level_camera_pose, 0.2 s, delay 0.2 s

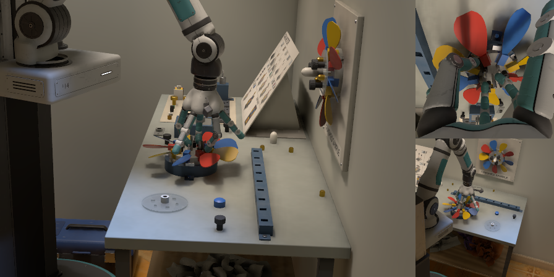R -2 537 1609, -5 100 3, -67 -6 74, 46, tips 0 -30 147, 113 -37 129, 17 24 147, -20 28 147, -111 -36 131. Camera 614, 1 31 95, 100 -3 0
R499634652495600503433494574046t500500500i500500500m500500500r500500500l500500500

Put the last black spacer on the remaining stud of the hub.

R500633652495600503433494574043i499500500m501501500r503495499l497499497
